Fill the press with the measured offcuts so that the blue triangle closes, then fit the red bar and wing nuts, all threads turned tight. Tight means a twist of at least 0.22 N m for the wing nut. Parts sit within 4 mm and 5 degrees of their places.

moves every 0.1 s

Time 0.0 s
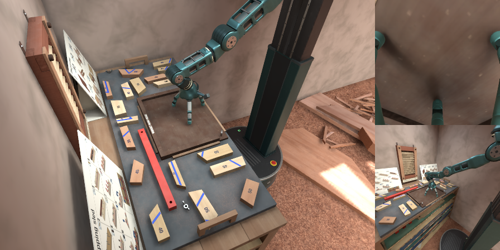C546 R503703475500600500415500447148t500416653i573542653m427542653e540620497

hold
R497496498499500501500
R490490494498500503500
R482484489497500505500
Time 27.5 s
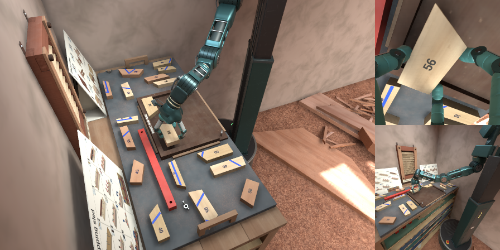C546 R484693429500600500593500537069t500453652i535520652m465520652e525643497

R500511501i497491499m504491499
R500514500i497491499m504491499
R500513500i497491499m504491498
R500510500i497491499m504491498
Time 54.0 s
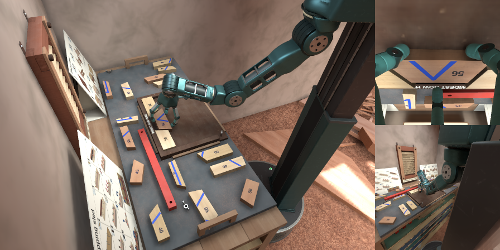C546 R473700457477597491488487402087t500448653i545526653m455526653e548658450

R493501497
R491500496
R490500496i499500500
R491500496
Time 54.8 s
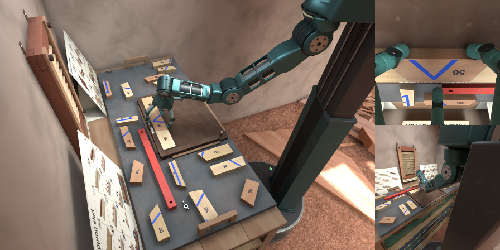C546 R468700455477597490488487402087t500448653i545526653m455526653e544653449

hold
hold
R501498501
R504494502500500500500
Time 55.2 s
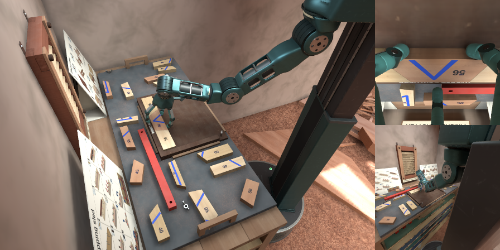C546 R468700455477597490488487402087t500448653i545526653m455526653e544654449

R505488502501500497500t500501500
R504482501503500492500
R501477497505499488500t500504499i495497499m505497499
R500476489506497486500t500501500i499500500m501500500
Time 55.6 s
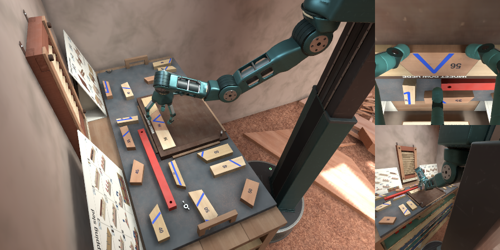C546 R470693455486599494487492401085t500449652i544525653m456525653e540648448

R503484470505492489500
R507494452503486494500
R512500440502483497500
R514500437501482498500
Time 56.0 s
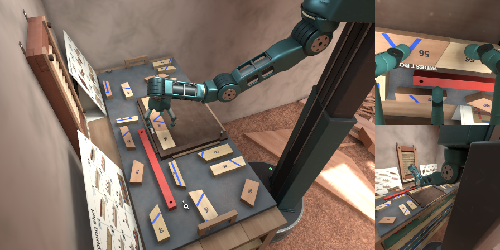C546 R472689438498600498504498400084t500450653i543525653m457525653e537641437

R516500438501482498500
R517500439500482498500
R519501439500482498500
R521500440500481499500
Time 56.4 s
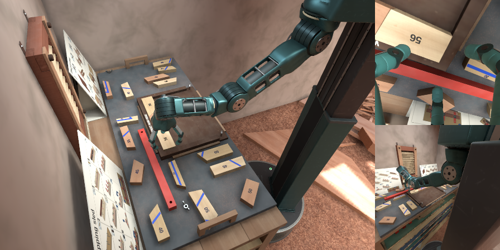C546 R479689412501600499530499405084t500450653i544525653m457525653e543641423

R524500441500481499500
R526500442500481500500
R528500443500481500500
R529500444500481500500
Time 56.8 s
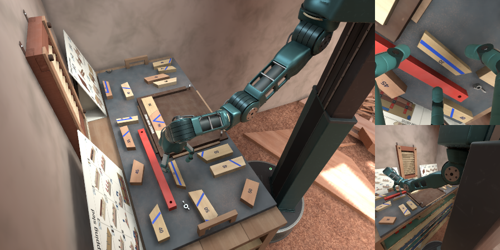C546 R489689387502600501555500417084t500450653i544525653m457525653e550642411

R531500445499481500500
R533500446499481501500
R536500448499482501500
R536501452499483501500
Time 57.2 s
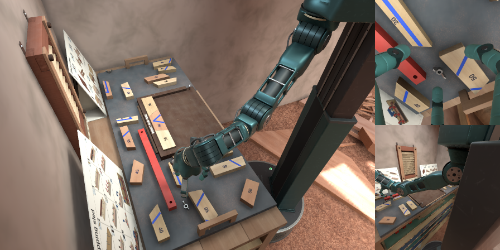C546 R503689364501600501576500435084t500450653i544525653m457525653e560641400

R528507464499486501500
R518513477499491500500
R508511490499496500500
hold
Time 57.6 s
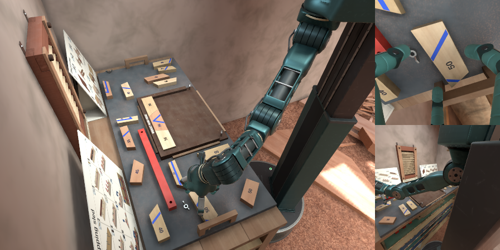C546 R511692353500600500584500446084t500450653i544525653m457525653e565641396

hold
hold
hold
hold
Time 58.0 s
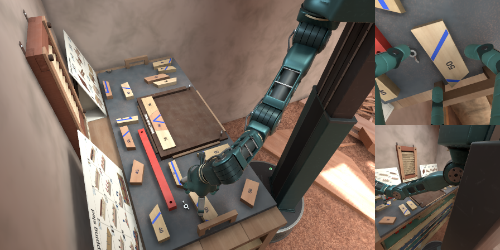C546 R511693352500600500585500447084t500450653i544525653m457525653e565642396

R500511500
R499522500
R500523500500499499500
R499516500
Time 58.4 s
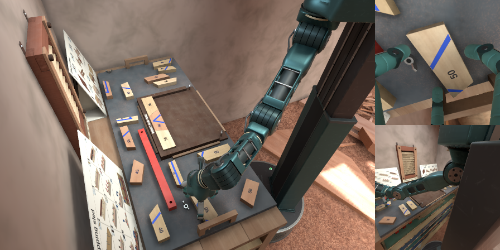C546 R511700352500600500585500447084t500450653i544525653m457525653e565642396

R500511500500500500500
R500509500
R500507500
R500506500
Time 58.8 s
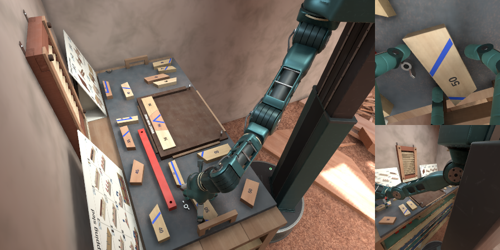C546 R511704352500600500585500447084t500450653i544525653m457525653e565641396

hold
hold
hold
Rt500506500i495497500m505497500
Rt500511500i490494500m510494500
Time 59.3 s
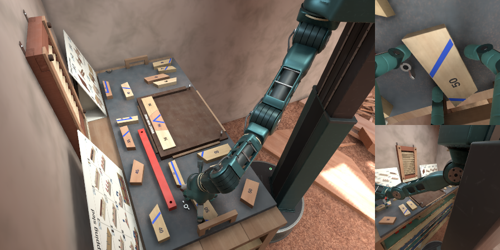C546 R511705352500600500585500447079t500453653i542524653m458524653e565641396

Rt500512500i490494500m510494500
Rt500504500i497498500m503498500
Rt500503499i495497499m504498499
Rt500505498i489494497m508495497
Rt500509498i485492496m512493497
